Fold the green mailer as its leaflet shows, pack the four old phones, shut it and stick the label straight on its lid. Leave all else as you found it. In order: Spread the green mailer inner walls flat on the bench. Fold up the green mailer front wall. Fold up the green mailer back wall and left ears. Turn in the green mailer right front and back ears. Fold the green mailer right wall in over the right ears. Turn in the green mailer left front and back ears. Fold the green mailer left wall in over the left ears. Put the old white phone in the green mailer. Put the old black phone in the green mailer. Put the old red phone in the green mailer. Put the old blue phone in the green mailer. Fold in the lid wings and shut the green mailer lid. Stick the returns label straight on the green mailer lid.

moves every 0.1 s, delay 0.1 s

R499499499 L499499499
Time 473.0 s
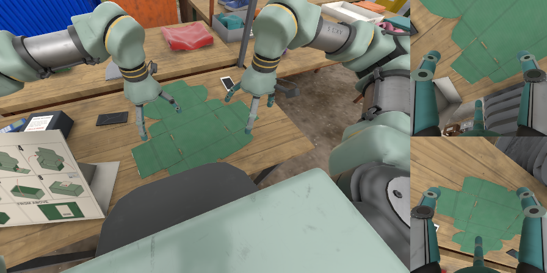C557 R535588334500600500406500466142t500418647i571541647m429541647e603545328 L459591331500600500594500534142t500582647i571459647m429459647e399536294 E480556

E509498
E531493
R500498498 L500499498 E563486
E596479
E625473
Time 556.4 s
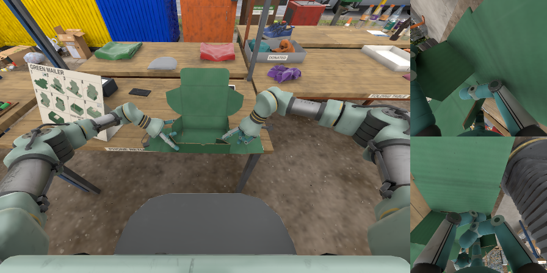C550 R543634355470595498456485412056t500507634i482490595m427535648e610564305 L464643367574567497433574502142t500473616i593448631m407451634e396579306 E500550

R533499496
R512499497500502500500
hold
hold
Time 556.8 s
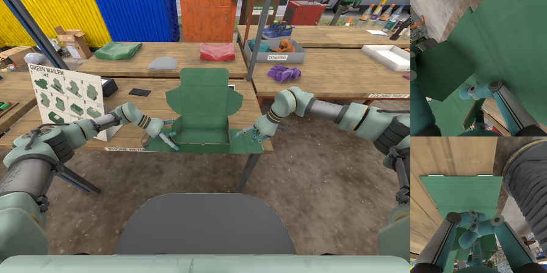C550 R554634355470595501449485415056t500507634i482490595m427535648e615564300 L463643367574567498433574502142t500473616i593448631m407451634e395579306 E500550

hold
hold
R509500479501509503500
R518502459502518506500
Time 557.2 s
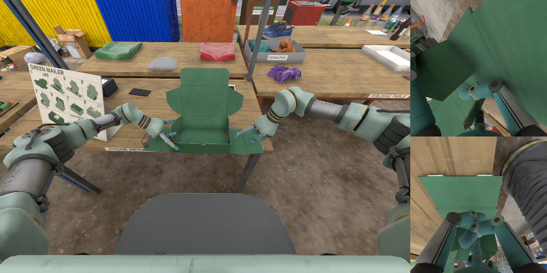C550 R554634355470595501449485415056t500507634i482490595m427535648e615564300 L464643367574567498433574502142t500473616i593448631m407451634e395579306 E500550

R527504442502525508500
R527505441503526510500 Li499500501
R523511445503525511500
R516518453505524512500 Li498500501
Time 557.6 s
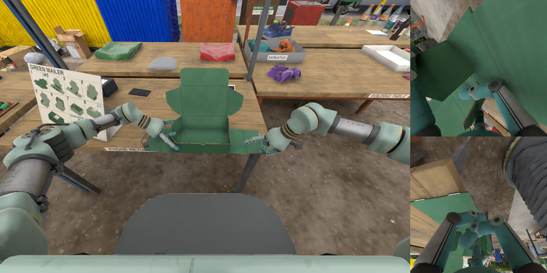C550 R562635339464593512431482430056t500507634i482490595m427535648e630566282 L464643367574567498433574502142t500473616i594448631m407451634e395579306 E500550

R506530467507522514500 Li497500502
R497540479509520515500e509517467
R491546487510518516500
R489546491511516516500
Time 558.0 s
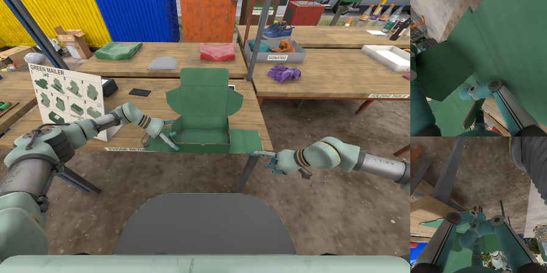C550 R565645327456584530417475450056t500506634i482490595m427535648e638570263 L464643367574567498433574502142t500473616i594448630m407451634e396579307 E500550

R488540500510514514500
R489534510509511512500
R491526522507508509500e484543494
R493520528506506507500e483537501
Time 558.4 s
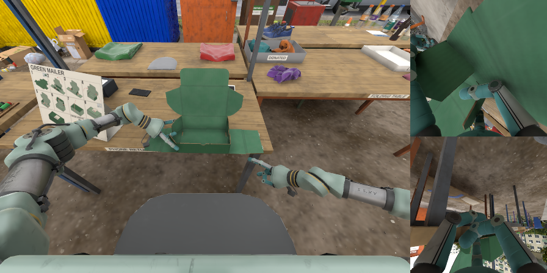C550 R561660327449571548415465461056t500507634i482490595m427535648e636583257 L464643367574567498433574502142t500473616i594448630m407451634e396580307 E500550

R495508529504504504500
R496497526503503502500
R497482517500501499500
R498471508498501498500
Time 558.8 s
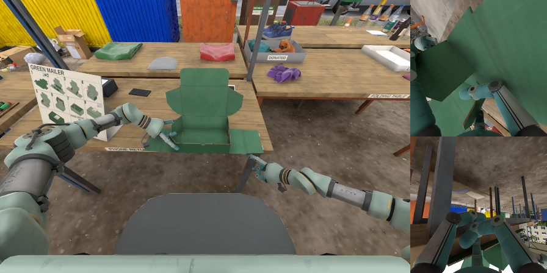C550 R559664337447565555415462463055t500507634i482490595m430537648e631592258 L464643367574567498433574502142t500473616i594448630m407451634e396579307 E500550

R498462506495499495500
R499459506493497493500
R497459508492492491500e504466527
R494460510492487491500
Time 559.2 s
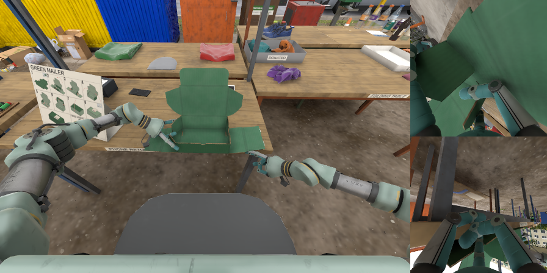C550 R559655338449569551414464463047t500507634i482490595m442536652e633586261 L464643367574567498433574502142t500473616i594447630m407451634e396580307 E500550

R491466509493483492500
R487469510495481494500
R483475510497482497500
R479481510498484499500
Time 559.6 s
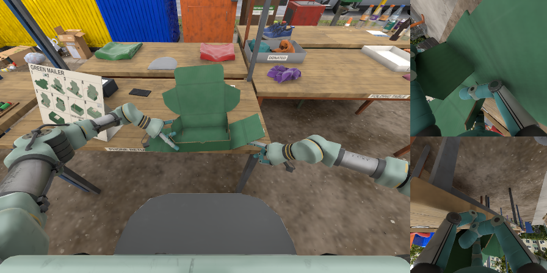C550 R557643342449578537418469451054t500506634i482490595m429534649e633576271 L464643367574567498433574502142t500473616i594447630m406451634e395580306 E500550

R478488509499487500500
R478492508500490500500
R484495505500494500500
R493497502
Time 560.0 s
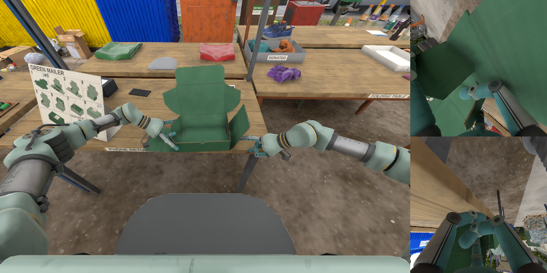C550 R549638345444578526428469438054t500507634i482490595m430533649e629575279 L463643367574567498433574502142t500473616i594447630m407451634e395580306 E500550

R506501498500501499500
R519505495500504499500
R528511492500506500500
R531514491500508500500
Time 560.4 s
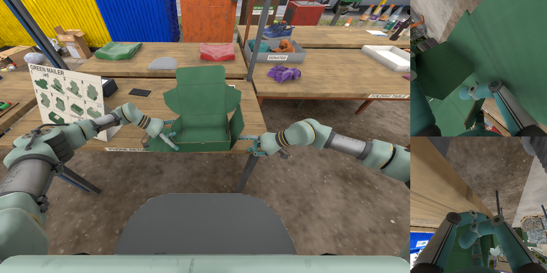C550 R550638345444579526428469438054t500507634i482490595m430533649e629575279 L464643367574567498433574502142t500473616i594447630m407451634e395579306 E500550

R530513491500508500500
R528507492500508500500
R518494494
R506480498500501500500
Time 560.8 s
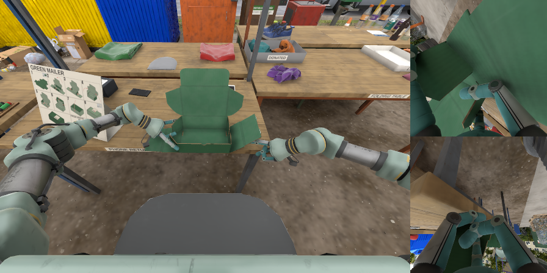C550 R562643342447579532422469446056t500507634i482490595m427535648e634574270 L464643367574568498433574503142t500473616i593447631m408450634e395579306 E500550

R490472503500496500500e499489509
R479471507500492500500
R474479511501488502500
R475487516502486504500
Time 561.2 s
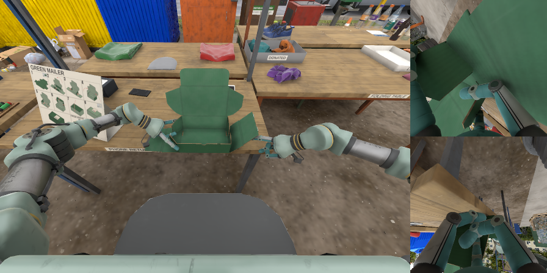C550 R560635343446579530424469443056t500507634i482490595m428535648e634571272 L464643367574568498432574503142t500473616i593447631m408450634e395579307 E500550

R477495519502484506500
R477496520502483506500
R477497519502483506500
R477497519502484506500
